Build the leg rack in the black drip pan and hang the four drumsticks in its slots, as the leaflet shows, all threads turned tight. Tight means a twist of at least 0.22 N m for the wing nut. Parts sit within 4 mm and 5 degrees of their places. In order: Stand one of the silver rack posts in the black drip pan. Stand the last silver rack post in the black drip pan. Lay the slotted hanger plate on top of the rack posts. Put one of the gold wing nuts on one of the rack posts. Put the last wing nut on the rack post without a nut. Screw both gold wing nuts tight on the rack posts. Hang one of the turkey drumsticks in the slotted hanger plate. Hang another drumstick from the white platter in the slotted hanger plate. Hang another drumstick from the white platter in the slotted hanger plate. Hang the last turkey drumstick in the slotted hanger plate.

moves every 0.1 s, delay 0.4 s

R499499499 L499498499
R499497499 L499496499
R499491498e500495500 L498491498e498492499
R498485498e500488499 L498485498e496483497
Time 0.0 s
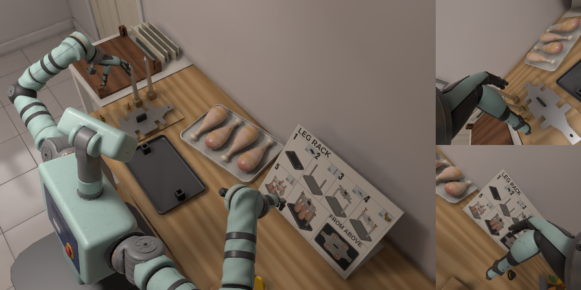C550 R530748396500600500580500560081t513490603i518589604m503590605e500722310 L406745534500600500420500440081t513510603i518411604m503410605e328743512

R497479498501500499500e501484500 L498480498501500499500e495476496
R498476498e502483501 L498476498e496473496
R499475498e504484503 L498474498e498472497
R500477499e504485503 L500477499e498473498
R501479500e503483502 L501479500e497473497
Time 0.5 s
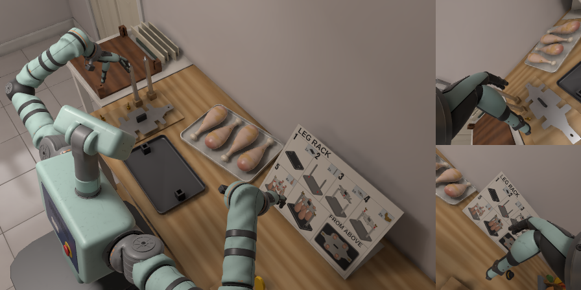C550 R530742396500600500580500560081t513490603i518589604m503590605e499718310 L406739534501600500420501440081t513510603i518411604m503410605e327737511

R500477500e502481502 L500477499e497472497
R499477499e501481501 L499477499e497472497
R499478499e500481501 L498478499e497473496
R499482499e500483501 L499481499e497477497
R500482499e501484501 L500482499e498477498
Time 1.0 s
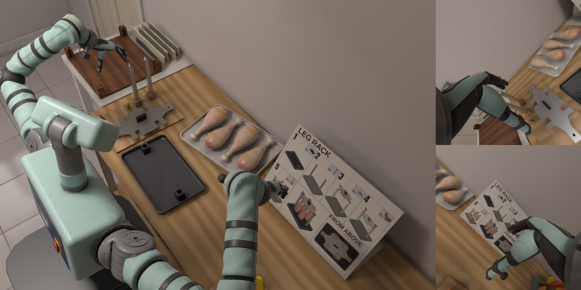C550 R530729395500600501580499560081t513490603i518589604m503590605e500708310 L406726533501600500420501441081t513510603i518411604m503410605e325721509

R500478500e500481501 L501478499e498474498
R500478500e500480502 L500477499e498473498
R500478499e500480501 L499478499e498474497
R499479499e499480501 L499478500500500500500e498474498
R499479499e499479501 L500478500e499474498
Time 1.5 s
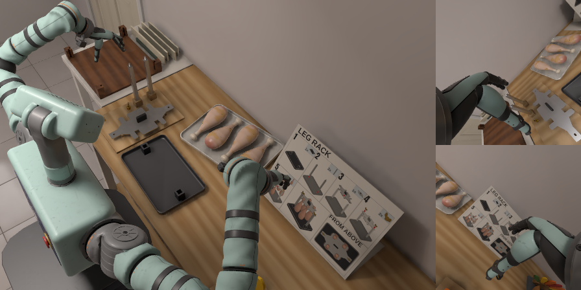C550 R530717395500600500580499560081t513490603i518589604m503590605e500697311 L406713533501600501420501440081t513510603i518411604m503410605e324707508

R500480500e500480501 L500479499e499475498
R500480500500500500500e500480501 L500481499e498476498
R500483499e499479500 L500483500500500500500e498477498
R500488499e499483500 L500487500e499483499
R500494499500500500500e499491500
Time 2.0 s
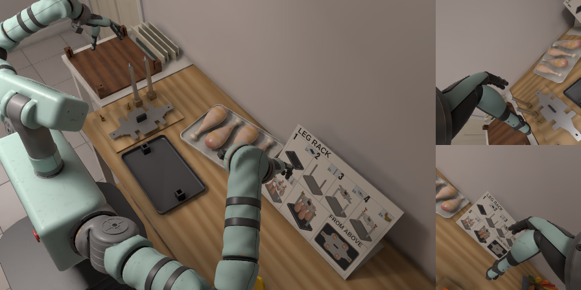C550 R530706396500600500580499560081t513490603i518589604m503590605e500686311 L406702534500600500420500440081t513510603i518411604m503410605e323693506

hold
hold
R499497500500500500500 L499497499500500500500
R499497499
hold
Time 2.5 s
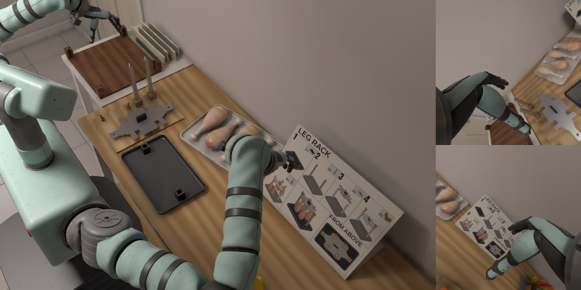C550 R530703396500600500580500560081t513490603i518589604m503590605e499679311 L406699534500600500420500440081t513510603i518411604m503410605e322686506

B500504506
B499515521
B498528538
B498537550
B498540553
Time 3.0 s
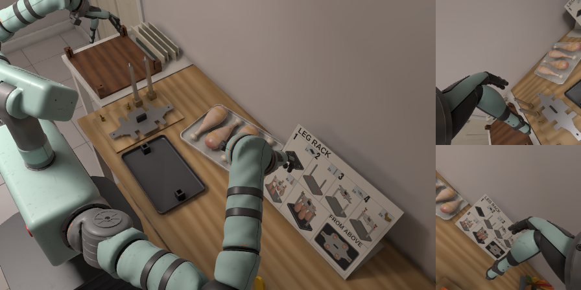C550 R531702397500600500580500560081t513490603i518589604m503590605e500679312 L405698534500600500420500440081t513510603i518411604m503410605e321686506

B498536547
B499525533
B499510514
hold
hold
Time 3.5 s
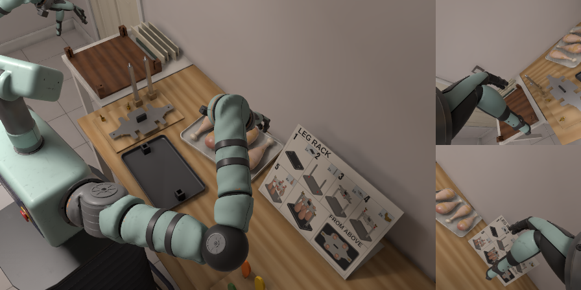C550 R512702439501600499567500574081t513490603i518589604m503590605e500679345 L364700551501600499433500426081t513510603i518411604m503410605e290686505

hold
hold
hold
hold
hold
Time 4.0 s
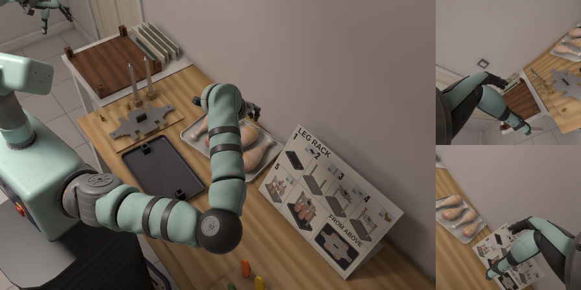C550 R515703436499600501567500575081t513490603i518589604m503590605e499679349 L365697546499600501433500425081t513510603i518411604m503410605e286685504

hold
L504496495
L502498497
hold
Li501500500m501500500
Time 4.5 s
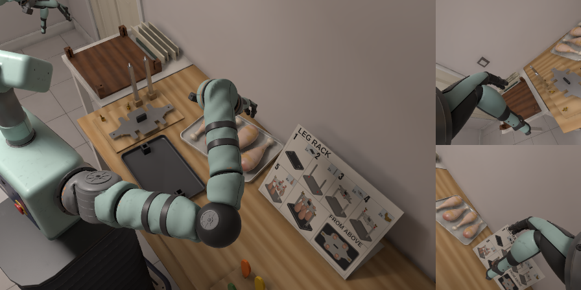C550 R512702439500600500567500575081t513490603i518589604m503590605e499679349 L362699549500600500433500425081t513510603i518411604m503410605e286686504

Li502500500
Lm502500500
hold
hold
hold
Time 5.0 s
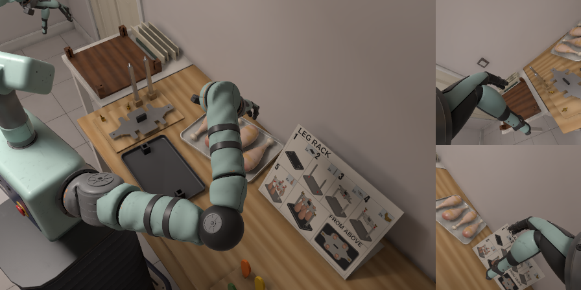C550 R513702438500600500567500575081t513490603i518589604m503590605e499679349 L363699549500600500433500425081t513510603i519411604m504410605e286686504

hold
L499498499
Le502506504
Le504513508
Le506516510
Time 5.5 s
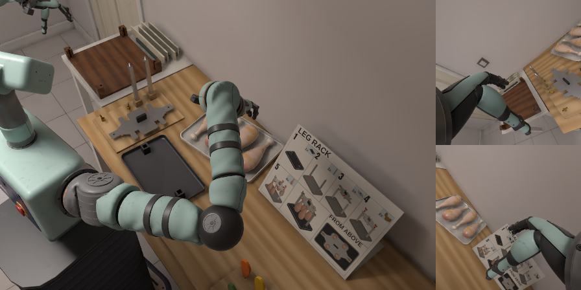C550 R513702438500600500567500575081t513490603i518589604m503590605e499679349 L363699549500600500433500425081t513510603i520411604m506411605e286686504

Le508520512
Le511523514
Le512523514
Le515522514
Le513516511
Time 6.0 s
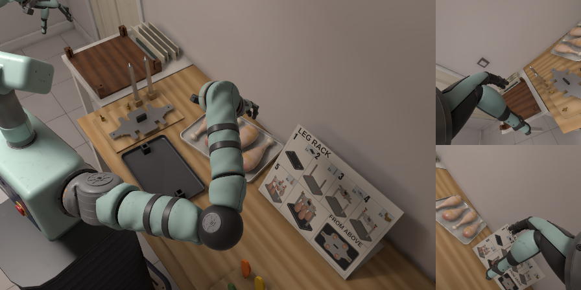C550 R513702438500600500567500575081t513490603i518589604m503590605e499679349 L363698549500600500433500425081t513510603i520411604m506411605e289693508

hold
hold
hold
hold
L503506501499497497500t500498501i500505501m500503500
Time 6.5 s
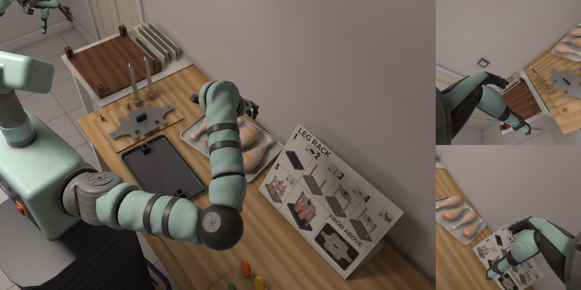C550 R513702438500600500567500575081t513490603i518589604m503590605e499680349 L363699549500600500433500425081t513510603i520411604m506411605e294703514

L508515505499492494500t500492501i500511501m500508500
L514527511498486491500t500488501i500514501m500512500
L519538516496481487500t500488501i500512500m500512500e511539502
L521544518495479485500i500511500m500512500e515546500
L523545518496478485500t500494499i500511500m500512500e517547497
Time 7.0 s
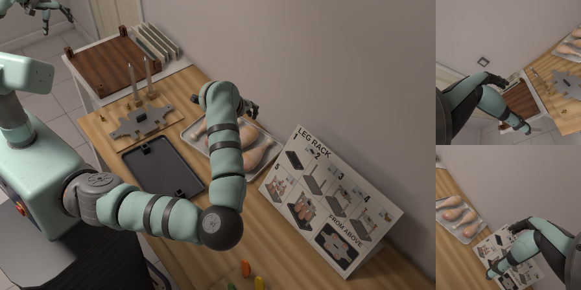C550 R513702438500600500567500575081t513490603i518589604m503590605e499680349 L366703550506600499440503420077t513507604i520419606m506416605e295706514

L523545517496477485500t500497498i500510500m500512500e519547494
L523546516496477484500t500494499i500505500m500507500e521547491
L523547514497477484500t500490500i500504500m500505500e523548486
L523547511498478484500t500497500e525548481
L522548506500477484500t501485498i500509498m500509498
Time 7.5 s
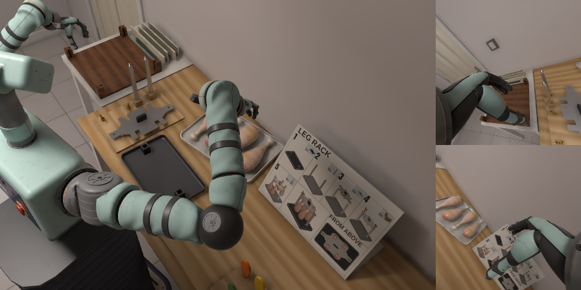C550 R513702438500600500567500575081t513490603i518589604m503590605e499679349 L379728561534594498479505402047t513494605i520436606m505434605e303729514

L521550502501477485500t500498500i500501500m500502500
L520551498503477485500t500498500
L520551494504477485500t499501501i500496501m500497501
L520550491505477485500e527535458
L519548489505478486500t500499500e527528460
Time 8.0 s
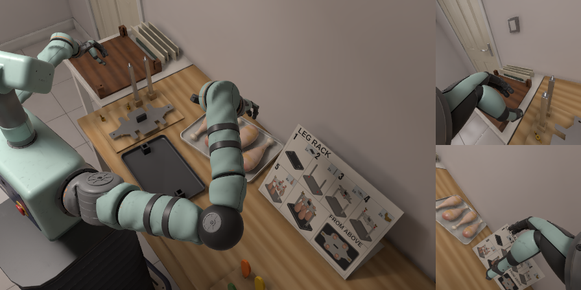C550 R513702438500600500567500575081t513490603i518589604m503590605e499679349 L393755566558580515522503403029t513483604i520442605m505441605e316754502

L514536490505484490500e522519469
L508523493503490494500e515510480
L503511497501494497500e508504491
L500503499e503501498
Le501500500
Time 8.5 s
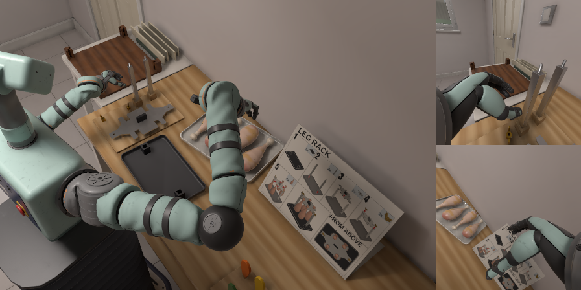C550 R513702438500600500567500575081t513490603i518589604m503590605e499679349 L402777562564564542554501416032t513483605i520439606m505438605e329771481

hold
hold
hold
L498498500
hold
L498498499
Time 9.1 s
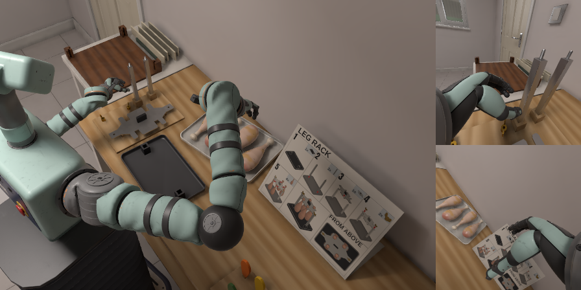C550 R513702438500600500567500575081t513490603i518589604m503590605e499679349 L403780562564562546559500419032t513483605i520439606m505438605e331772479

hold
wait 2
L502501503
L505504506
L508507508500501500500
L510508510501501499500
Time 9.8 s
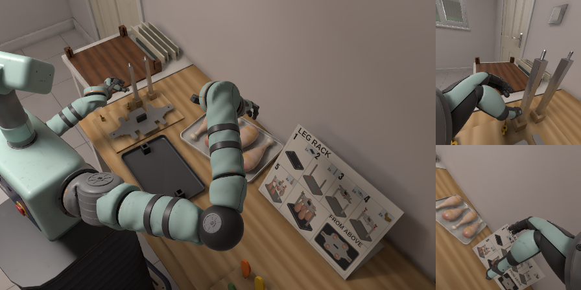C550 R513702438500600500567500575081t513490603i518589604m503590605e499679349 L403780562564562546559500419032t513483605i520439606m505438605e331772479

L510509510
L509508508500500500500
L507506505
L505504503
hold
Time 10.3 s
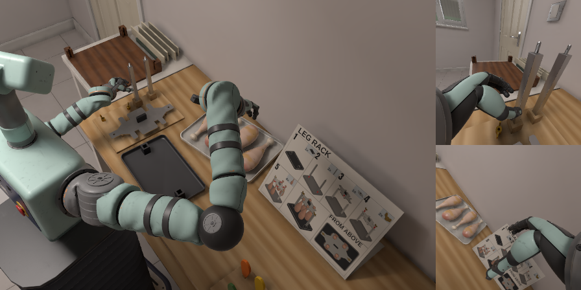C550 R513702438500600500567500575081t513490603i518589604m503590605e499679349 L407784566564561546558500418032t513483605i520439606m505438605e335771482

hold
Lt500497500i500504500m500503500
Lt500495500i500506500m500505500
Lt500495500i500506500m500505500
Lt500495500i500506500m500505500
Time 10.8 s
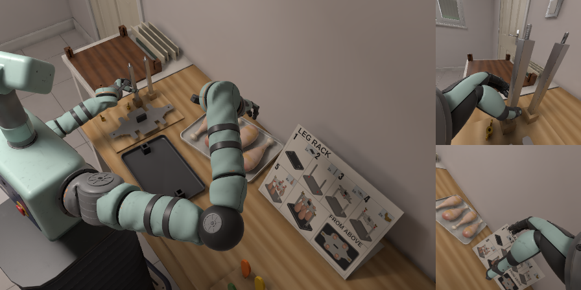C550 R513702438500600500567500575081t513490603i518589604m503590605e499679349 L410787568564561546558500418032t513483605i520439606m505438605e338771484

Lt500496500i500506500m500505500
Lt500496500i500506500m500505500
Lt500496500i500506500m500505500
Lt500495500m500505500
Lt499500500i500501499m500506500
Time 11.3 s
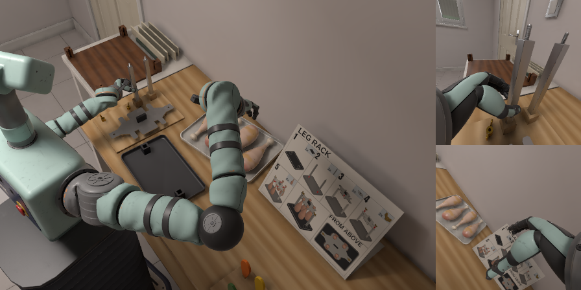C550 R513702438500600500567500575081t513490603i518589604m503590605e499679349 L410787568564561546558500418018t513477605i520447606m505445605e338771484

L499499500t500495499i499505499m500502499
Lt501487496i499508497m499504497
Lt502480493i498510497m499507496
Lt502479492i498511496m499508496
hold
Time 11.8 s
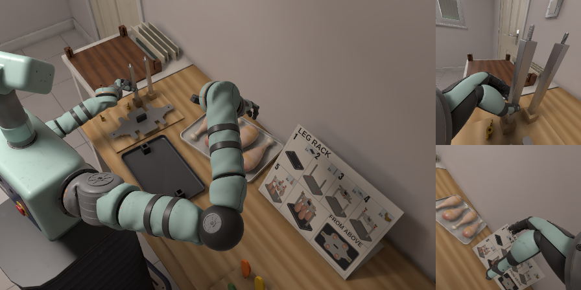C550 R513702438500600500567500575081t513490603i518589604m503590605e499679349 L410787568564561546558500418013t513476605i520450606m506450606e338771484

Li498512496m500509496
hold
hold
L499494499
L499489499
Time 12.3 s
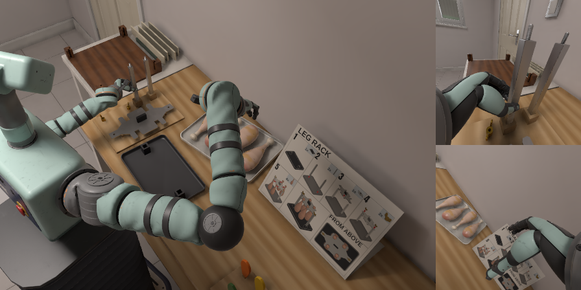C550 R513702438500600500567500575081t513490603i518589604m503590605e499679349 L410787568564561546558500418011t513474604i520451606m505450605e338771484

L499482500e500498505
L499477499e501498506
L499475496500502500500e501498504
L500476493499505500500e498498504
L503480484498512501500e488497504
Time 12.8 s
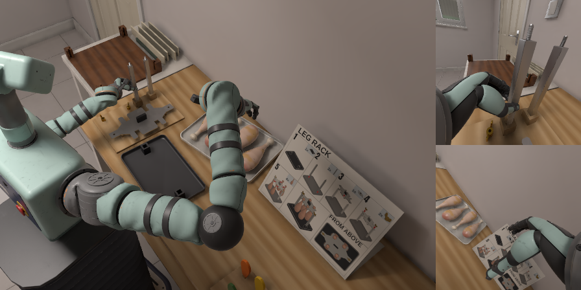C550 R513702438500600500567500575081t513490603i518589604m503590605e499679349 L410783568564561546558500418011t513474604i521451606m506450605e338771484

L506485476498519501500e479496505
L509489468498525501500e471493508
L510493463497529502500e467489512
L511495460496530502500e468485515
L512497460496531502500
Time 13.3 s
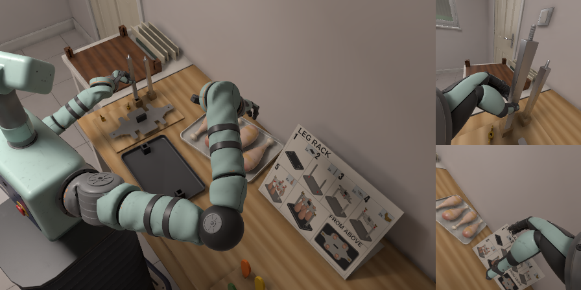C550 R513702438500600500567500575081t513490603i518589604m503590605e499679349 L412773563569563536547499412011t512474604i521452606m506450605e333769486

L513498459497531503500
L513499459497531503500
L513499459497531503500
L513498459498531503500
L514498459498531504500t504480493i497512495
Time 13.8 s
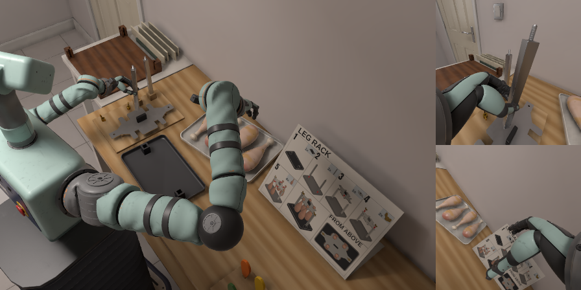C550 R513702438500600500567500575081t513490603i518589604m503590605e499679349 L418771541574567493495495400011t512474604i521452606m506450605e318762494

L514498460498530504500
L513500464499527503500
L511503469499523503500
L507508477499517502500
L504511486499511501500
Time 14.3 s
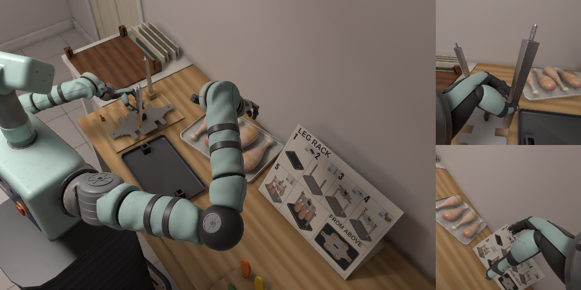C550 R513702438500600500567500575081t513490603i518589604m503590605e499679349 L426771517552571453442489419011t512474604i520452606m506450605e318751507

L501510493
L500507498
L499503499500500500500
hold
L499499500
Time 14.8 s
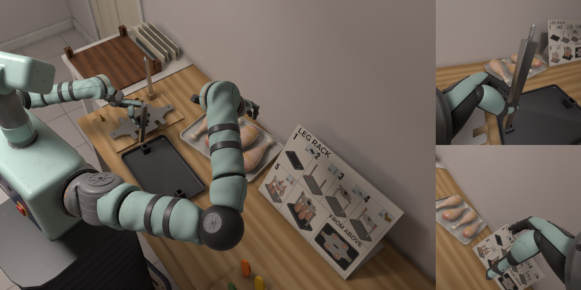C550 R513702438500600500567500575081t513490603i518589604m503590605e499679349 L430775504531572438420486442011t513474604i520452606m506450605e323750510

hold
hold
L500500501499499500500
L501502502499497499500
L501503502499496499500
L501503501
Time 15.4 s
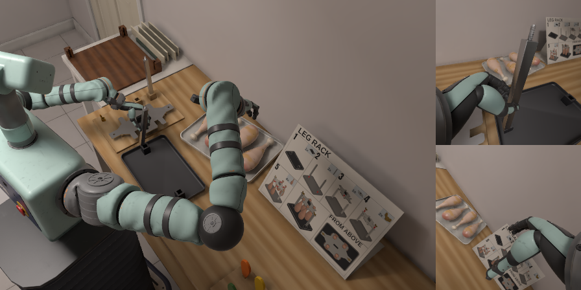C550 R513702438500600500567500575081t513490603i518589604m503590605e499679349 L430777503531572438419485443011t513474604i520452606m506450605e323750510

L501502500
L501501499
L502501499
L503500499
L503499499
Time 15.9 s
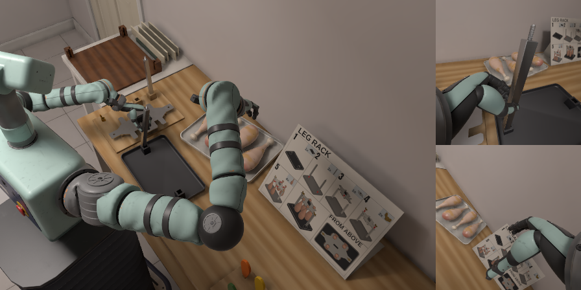C550 R513702438500600500567500575081t513490603i518589604m503590605e499679349 L431779504534571438422485440011t513474604i520452606m506450605e324752508

L503499498
L504499498
L502500499500500499500
L500501500500500498500
L497501500499500497500
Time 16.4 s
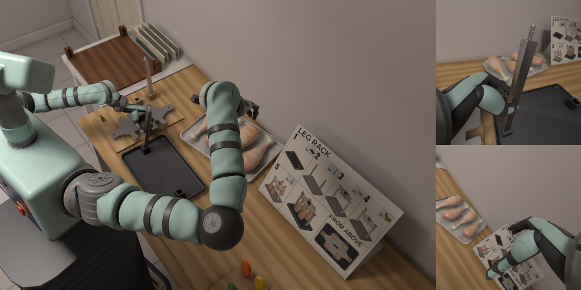C550 R513702438500600500567500575081t513490603i518589604m503590605e499679349 L433780504534571438422485440011t513474604i520451606m506451605e326753508

L494501500499500496500
L493500501499500495500
L493500500499500495500
L493500500499500496500
L493500501499500496500
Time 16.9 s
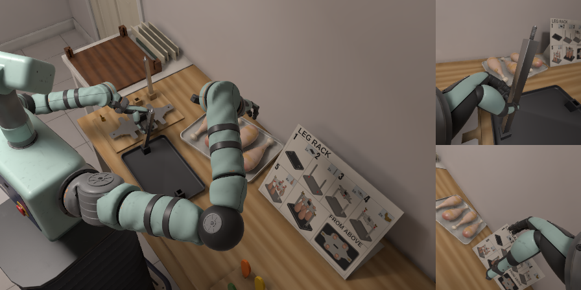C550 R513702438500600500567500575081t513490603i518589604m503590605e499679349 L433781504537568437421488440011t514474604i520451606m506451605e325754507

L494500501499500495500
L493501500499500494500
L493501500499500494500
L493500501499499495500
L495500500500500496500
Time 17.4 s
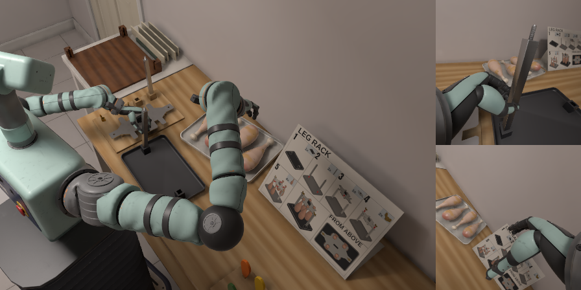C550 R513702438500600500567500575081t513490603i518589604m503590605e499679349 L430782505543564436420493440011t514474604i520451606m506451605e320755504

L497502499500500498500
L498504500
L499505500
L499504499
L499504499
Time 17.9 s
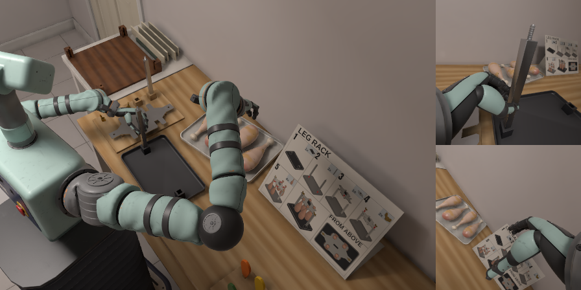C550 R513702438500600500567500575081t513490603i518589604m503590605e499679349 L427783505548559435420499440011t513474604i520452606m506451605e316757500

L499504499
L499504499
L499504500
L499504500
L499503499
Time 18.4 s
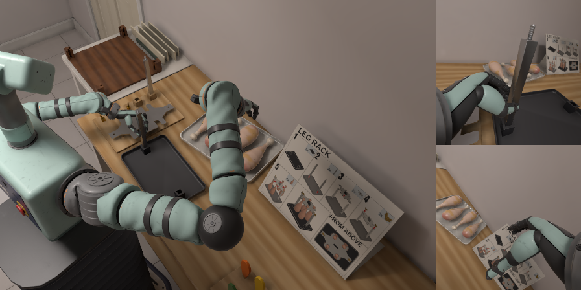C550 R513702438500600500567500575081t513490603i518589604m503590605e499679349 L427786505548559435420499440011t513474604i520452606m506451605e317758499

L499501499
hold
hold
hold
Lt501489497i499506498m499504498
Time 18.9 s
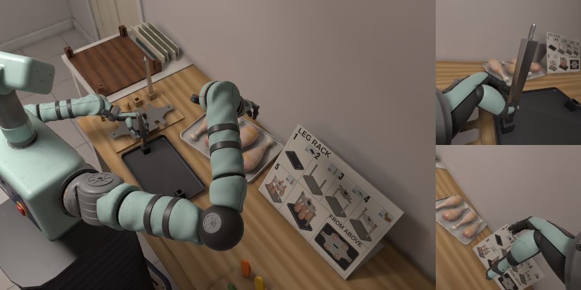C550 R513702438500600500567500575081t513490603i518589604m503590605e499679349 L427788505548559435420499440011t514474604i520452606m506451605e317758499

Lt500499500i500501500m500501500
Lt500501500i500499500m500499500
Lt500501500i500498500m500498500
Lt500501500i499498500m500498500
Lt500502500i500497500m500497500
Lt500507499i500490499m500492500
Lt499508500i500489499m500490500
Lt499505500
Li500496500
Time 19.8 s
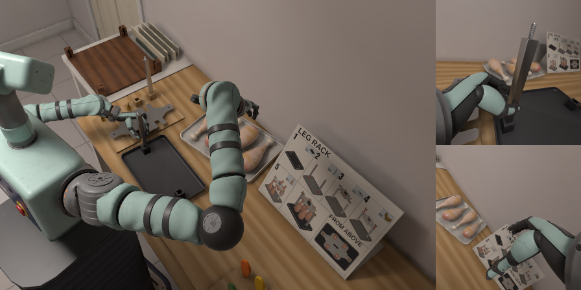C550 R513702438500600500567500575081t513490603i518589604m503590605e499679349 L427789505548559435420499440016t514477605i520449606m506448605e317758498

hold
Lt500499500
L498498501
L496498504
L492497509
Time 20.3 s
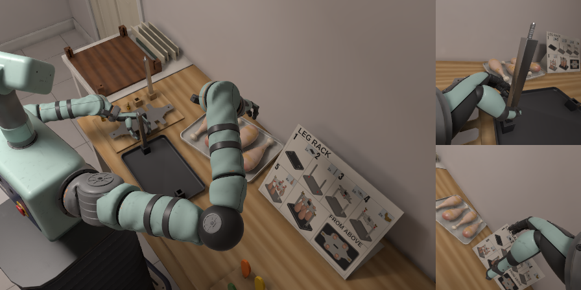C550 R513702438500600500567500575081t513490603i518589604m503590605e499679349 L427789505548559435420499440033t513484605i520438606m506438605e317758498

L487494515
L485493520500498501500
L486492524500493501500
L489492527500486500500e490498496
L492493532501478500500e492504489
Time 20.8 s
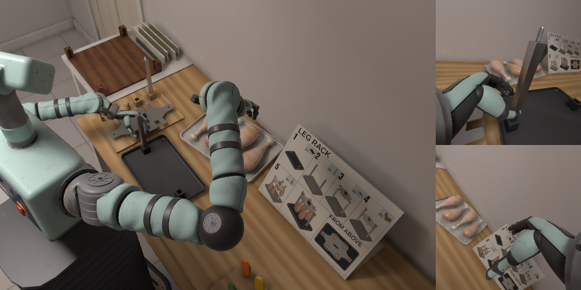C550 R513702438500600500567500575081t513490603i518589604m503590605e499679349 L424787509548559435420499440032t513483605i520438606m506438605e315756500

L495495534501472500500e498513482
L496495535501470500500e507523474
L496495536501469500500
L496495537501469500500
L497496537501469501500
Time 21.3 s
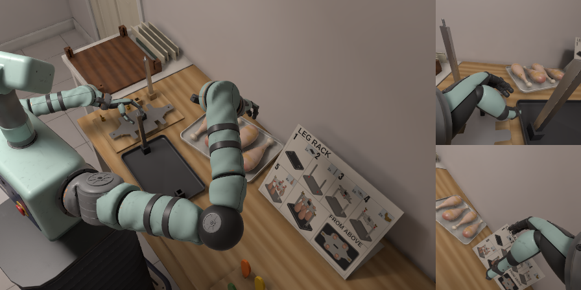C550 R513702438500600500567500575081t513490603i518589604m503590605e499679349 L420784526565560454443498418032t513483605i520438606m506438605e310756497

L497496537501468501500
L497495536501468501500
L497496536501468501500e553512482
L498496535500468501500e545503497
L499496535500469501500e537496510
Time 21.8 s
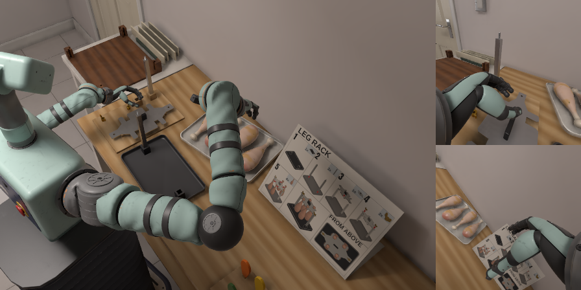C550 R513702438500600500567500575081t513490603i518589604m503590605e499679349 L418782550579561501503499400032t513483605i520438606m506438605e326771481

L499496531501474501500e529493516
L499495522501481501500e520493515
L499496512501488500500e512494511
L499497505501494500500e505497505
hold
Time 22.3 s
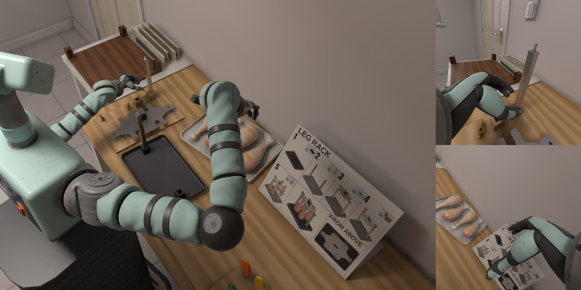C550 R513702438500600500567500575081t513490603i518589604m503590605e499679349 L417781569568562538549499413032t513483605i520438606m506438605e347772481

hold
hold
hold
hold
hold
